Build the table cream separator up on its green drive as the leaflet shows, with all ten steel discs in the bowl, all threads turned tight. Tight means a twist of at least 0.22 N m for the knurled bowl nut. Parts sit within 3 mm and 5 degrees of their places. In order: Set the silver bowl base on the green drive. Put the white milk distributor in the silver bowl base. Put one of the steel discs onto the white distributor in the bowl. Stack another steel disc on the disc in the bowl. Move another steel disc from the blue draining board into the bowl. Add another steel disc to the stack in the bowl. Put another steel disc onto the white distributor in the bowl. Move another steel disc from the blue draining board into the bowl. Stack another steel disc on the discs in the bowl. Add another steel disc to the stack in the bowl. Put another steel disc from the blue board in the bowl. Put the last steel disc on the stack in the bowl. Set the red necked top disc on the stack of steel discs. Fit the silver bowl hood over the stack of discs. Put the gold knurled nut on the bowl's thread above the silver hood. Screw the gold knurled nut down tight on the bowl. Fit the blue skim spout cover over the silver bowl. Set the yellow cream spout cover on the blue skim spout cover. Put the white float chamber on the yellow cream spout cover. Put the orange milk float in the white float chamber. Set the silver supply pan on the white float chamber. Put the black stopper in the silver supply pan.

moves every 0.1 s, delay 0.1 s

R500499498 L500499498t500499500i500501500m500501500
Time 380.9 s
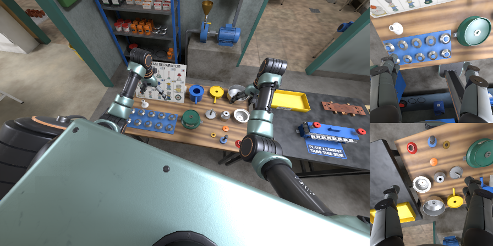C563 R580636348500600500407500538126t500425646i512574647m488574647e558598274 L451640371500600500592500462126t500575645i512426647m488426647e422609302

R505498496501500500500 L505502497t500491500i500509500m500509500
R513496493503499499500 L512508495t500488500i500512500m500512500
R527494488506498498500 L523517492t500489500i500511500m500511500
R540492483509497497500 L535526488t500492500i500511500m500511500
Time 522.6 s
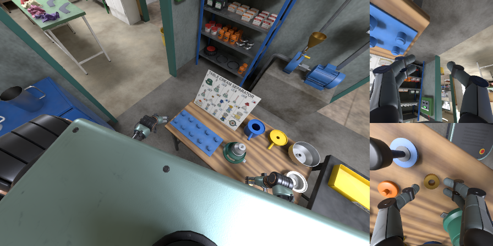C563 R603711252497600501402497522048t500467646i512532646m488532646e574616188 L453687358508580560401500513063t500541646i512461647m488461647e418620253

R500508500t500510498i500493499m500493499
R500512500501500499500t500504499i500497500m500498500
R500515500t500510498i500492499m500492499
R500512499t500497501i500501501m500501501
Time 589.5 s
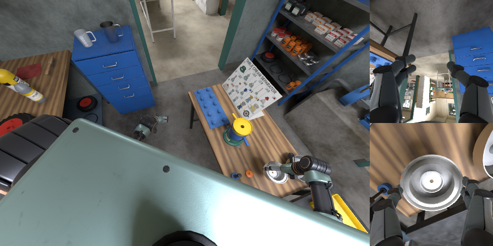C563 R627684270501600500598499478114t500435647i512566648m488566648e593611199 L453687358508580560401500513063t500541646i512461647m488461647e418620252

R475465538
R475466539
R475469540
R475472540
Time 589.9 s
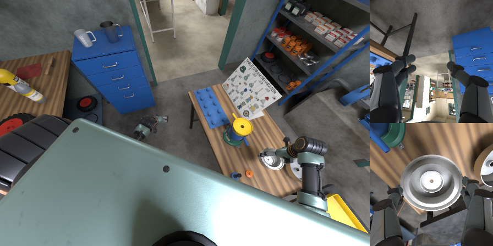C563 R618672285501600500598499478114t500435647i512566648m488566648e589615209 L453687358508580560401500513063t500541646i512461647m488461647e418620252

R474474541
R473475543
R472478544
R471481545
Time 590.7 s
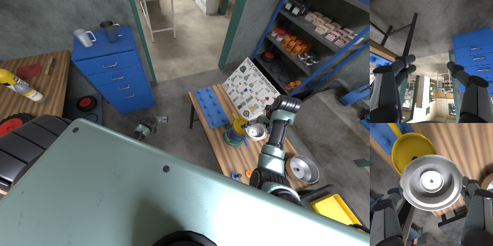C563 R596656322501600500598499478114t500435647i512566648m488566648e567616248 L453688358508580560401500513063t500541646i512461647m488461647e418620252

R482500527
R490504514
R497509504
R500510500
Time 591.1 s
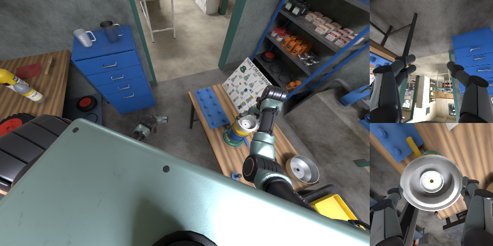C563 R590657333501600500598499478114t500435647i512566648m488566648e562610259 L453688358508580560401500513063t500541646i512461647m488461647e418620251

R500507498
hold
hold
R500498499
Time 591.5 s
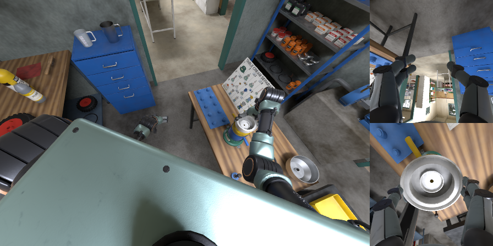C563 R589659333501600500598499478114t500435647i512566648m488566648e562611259 L453688358508580560401500513063t500541646i512461647m488461647e418620252

hold
hold
R501498498
hold
R501499498
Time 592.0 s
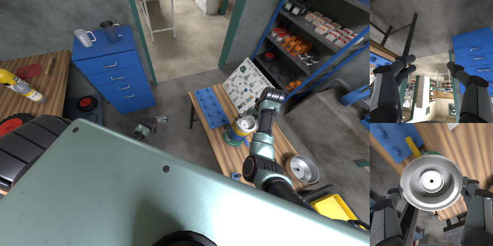C563 R590659333501600500598499478114t500435647i512566648m488566648e562611259 L453688358508580560401500513063t500541646i512461647m488461647e418620252

hold
hold
hold
R499505500
R499511500
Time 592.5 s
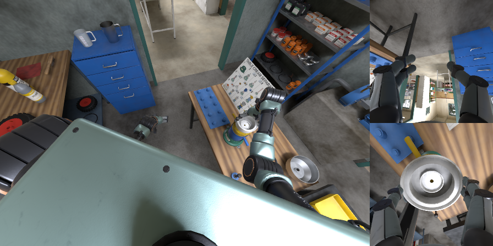C563 R590660333501600500598499478114t500435647i512566648m488566648e562611259 L453688358508580560401500513063t500541646i512461647m488461647e418620252

R499512499
R500510499t500522503i500483503m500485503
R500507499t500507501i500494501m500495501
R500504499t500499500i500501500m500501500
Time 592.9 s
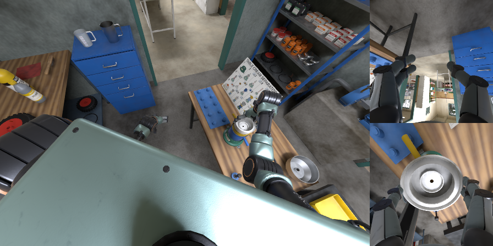C563 R590665333501600500598499478115t500435647i512567648m488566648e562611258 L453688358508580560401500513063t500541646i512461647m488461647e418620252

Rt500498500i500502500m500502500
Rt500497501i500503501m500503501
Rt500497501
hold
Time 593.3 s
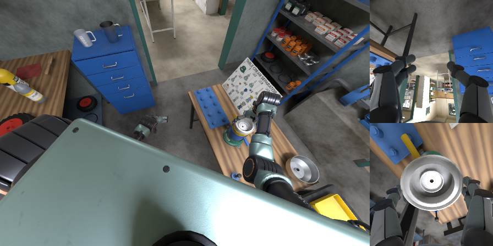C563 R590666333501600500598499478122t500431647i512570648m488570648e562611258 L453688358508580560401500513063t500541646i512461647m488461647e418620252

R500498499t500496499i500501499m500501499
R500491499i500502499m500502499
R500484498t500497499i500503499m500503499
R500482494t500498499
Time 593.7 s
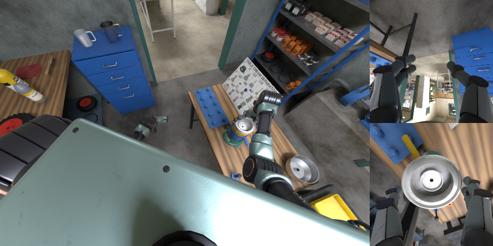C563 R590663333501600500598499478126t500427647i512572647m488572647e562611258 L453688358508580560401500513063t500541646i512461647m488461647e418620252

R499483487t500502499i500497499m500497499
R500487471t500511499i500489499m500489499
R501493456i500489499m500489499
R503501448t500510499i500489499m500489499
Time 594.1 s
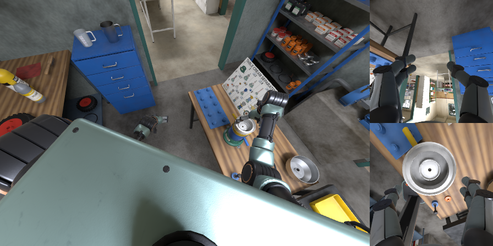C563 R590657322501600501598499478111t500435646i512563647m488563647e560616249 L453688358508580560401500513063t500541646i512461647m488461647e418620251

R505508447499500499500t500507500i500488500m500488500
R507517449t500506500i500487500m500488500
R509524452t500506500i500487500m500487500
R510529455t500506500i500487500m500488500
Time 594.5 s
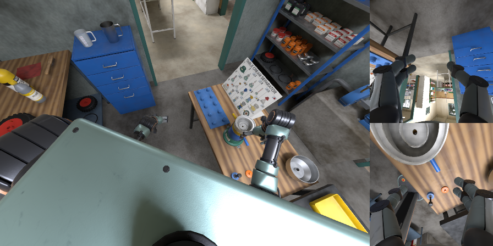C563 R592662304502600500598498478092t500442646i512551646m488551646e561621235 L453687358508580560401500513063t500541646i512461647m488461647e418620252

R511532456t500507500i500487500m500488500
R512534458t500508500i500488500m500488500
R513535460500500499500t500509500i500488500m500488500
R512536461t500510500i500488500m500488500
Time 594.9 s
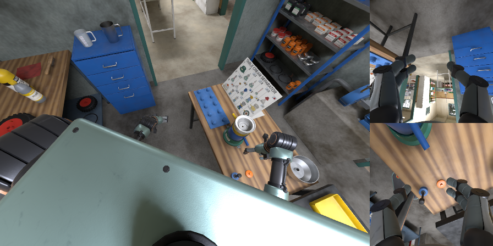C563 R597678284503600500598497478066t500452646i512535646m488535646e567623210 L453687358508580560401500513063t500541646i512461647m488461647e418620252

R512538462t500510500i500488500m500488500
R511540464t500510500i500488500m500488500
R510540468t500512500i500490500m500489500
R507539476t500512500i500495500m500495500
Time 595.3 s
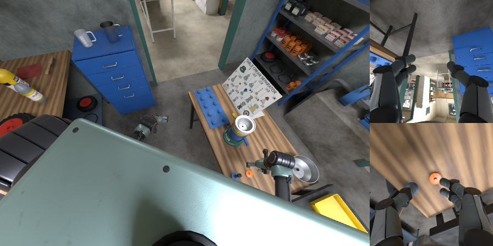C563 R601693270503600500598497478043t500463646i512522646m488523647e570620199 L453687358508580560401500513063t500541646i512461647m488461647e418620252

R505534485t500513500i500496500m500496500
R501524493t500513500i500498500
R500515498t500506498i500494499m500494499
R499506500t500503500i500499500m500499500
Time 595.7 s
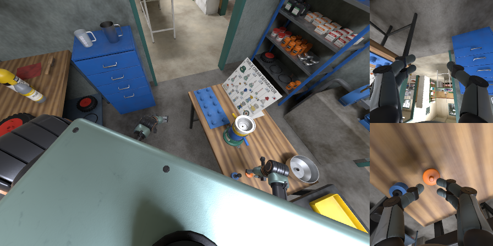C563 R603706265503600500598497478023t500478646i512518646m488518647e570620197 L453687358508580560401500513063t500541646i512461647m488461647e418620252

Rt500506498i500497499m500496499
Rt500514496i500492497m500492497
Rt500501500i500501500m500499500
R500499499499500500500i500504501m500504501
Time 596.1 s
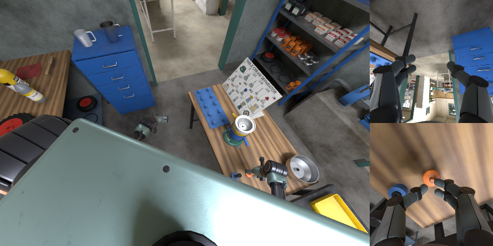C563 R603707265503600500598497478008t500487643i512512645m488512645e570620198 L453687358508580560401500513063t500541646i512461647m488461647e418620252

Ri500506502
R500502500t500500501i500500501m500500501
R500507499t500506499i500496499m500495499
R500512499500500499500t500501500i500499500m500499500
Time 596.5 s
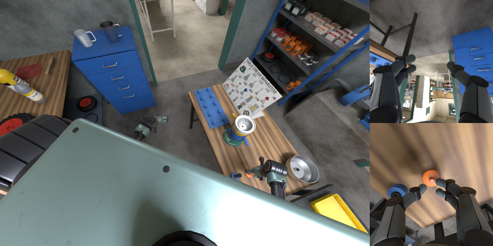C563 R603708265503600499598497478016t500483645i512516646m488516646e570620198 L453688358508580560401500513063t500541646i512461647m488461647e418620252

R500515499
R499512499t500503501i500497501m500497501
R500507499t500503501
R500503499t500504500i500495500m500495500
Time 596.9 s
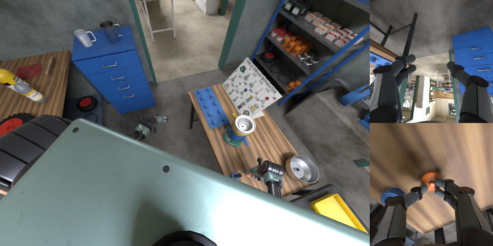C563 R603714265504600499598496478011t500486645i512514647m488513647e569621201 L453688358508580560401500513063t500541646i512461647m488461647e418620252

Rt500505500i500495500m500494500
Rt500501500i500499500m500495500
Rm500495500
R500496499t500503498i500496498m500498499
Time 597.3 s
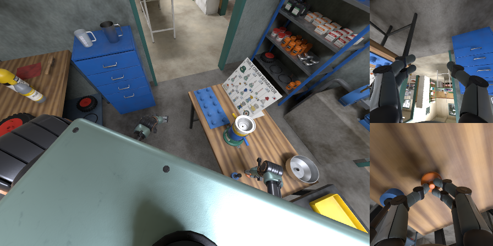C563 R603714265504600499598496478005t500488646i512512647m488507647e569621202 L453688358508580560401500513063t500541646i512461647m488461647e419620252

R500488499t500508497i500492497m500496498
R500474502t500512495i500489496m500494496
R499460507i500489496
R498452514t500509496m500497498
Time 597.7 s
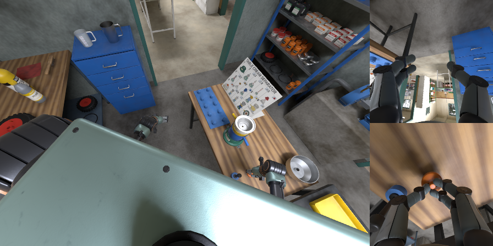C563 R603704266504600499598496478000t500491645i512512647m488502644e570620198 L453687358508580560401500513063t500541646i512461647m488461647e418620252

R498451520i500488495m500498499
R498452526t500509496i500487495
R498455530
R498457533t500507497i500488496m500499500
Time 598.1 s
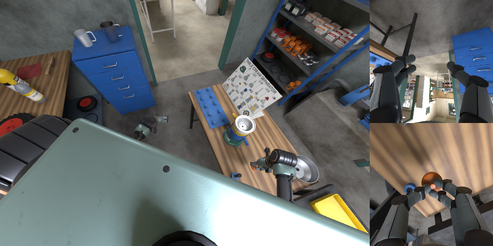C563 R603686275504600499598496478000t500491645i512512647m488501644e572620201 L453687358508580560401500513063t500541646i512461647m488461647e418620253

R498460534t500506497i500489496m500500501
R497460537t500503499i500492497m500503501
R496463537
R495464539
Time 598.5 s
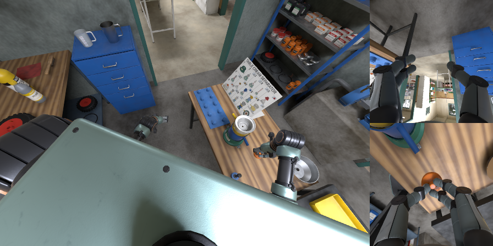C563 R602670290504600499598496478000t500490645i512511647m488503645e572622215 L453687358508580560401500513063t500541646i512461647m488461647e418620252

R494465540i500493497
R492469542
R489475544
R485482545
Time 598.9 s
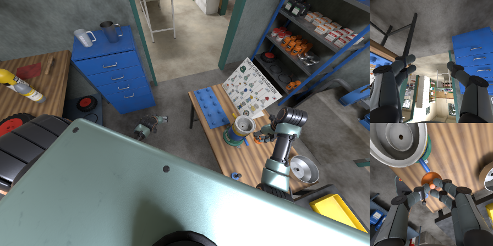C563 R599656308504600499598496478001t500490645i512511647m488504645e569620235 L453687358508580560401500513063t500541646i512461647m488461647e418620252

R482491545
R481501540
R481507536
R486512526t500505498i500492497m500499500
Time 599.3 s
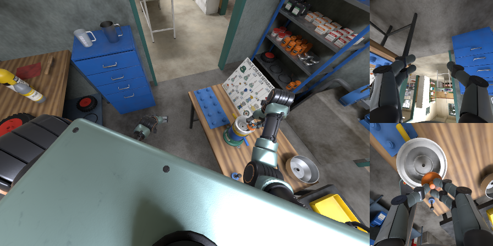C563 R592654326504600498598496478001t500490645i512511647m488504645e563614254 L453688358508580560401500513063t500541646i512461647m488461647e418620252

R493515513t500507497i500491496m500498499
R498515503t500505498i500492497m500499500
R501513499t500504498i500493497
R501509498m500501501
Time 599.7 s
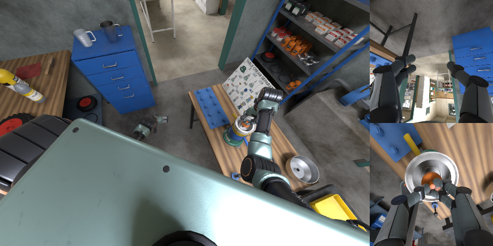C563 R589660332504600498598496478000t500490645i512511647m488503644e560611259 L453688358508580560401500513063t500541646i512461647m488461647e418620252

R500504498
hold
hold
hold
R501506499
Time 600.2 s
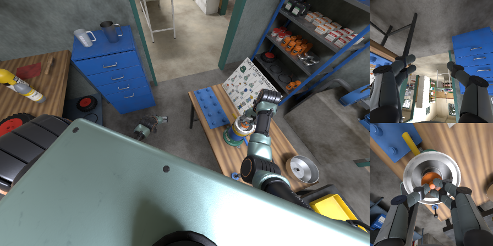C563 R589662332504600499598496478001t500489645i512511647m488504645e560611258 L453688358508580560401500513063t500541646i512461647m488461647e418620252

R501513498501500501500
R501515498
R501512499t500503499i500495498
R500507499t500501500i500498500
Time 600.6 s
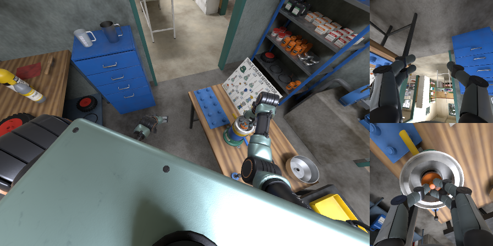C563 R589666332503600499598497478001t500489645i512511647m488504645e561611258 L453688358508580560401500513063t500541646i512461647m488461647e418620252

R500504499t500499500i500501500m500501500
Rt500498500i500502500m500503500
Rt500497499i500503499m500504500
Rt500496500i500505500m500505500
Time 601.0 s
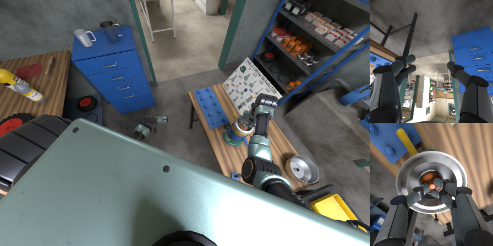C563 R590669332503600500598497478004t500488646i512512647m488505645e561611258 L453688358508580560401500513063t500541646i512461647m488461647e418620252

Rt500494500i500507500m500510501
Ri500505500m500509501
Rm500507501
R499499499i500499500m500504501
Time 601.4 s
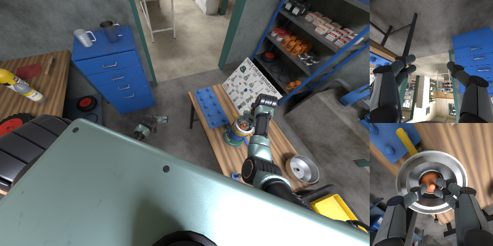C563 R589669332503600499598497478016t500482645i512518647m488513646e561612258 L453688358508580560401500513063t500541646i512461647m488461647e418620252

hold
hold
hold
R500490499t500492500i500508500m500509500
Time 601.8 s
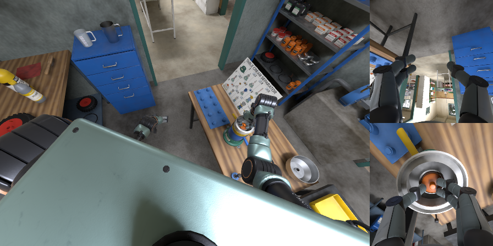C563 R589669332503600499598497478019t500481645i512518647m488517647e561612258 L453688358508580560401500513063t500541646i512461647m488461647e418620252

R500480499t500490500i500510500m500511500
R501476498t500491500i500509500
R504479496500501500500
R515482489501503500500
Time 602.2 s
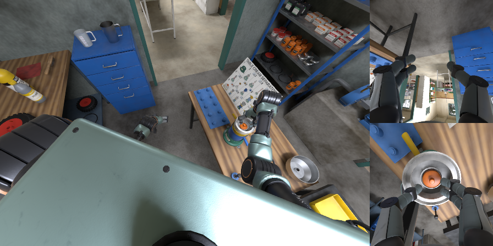C563 R590661332503600500597497478039t500471645i512527647m488527647e561611258 L453688358508580560401500513063t500541646i512461647m488461647e418620252

R528485481502506500500
R540489473502508500500
R547491469502509499500
R550493468503509499500
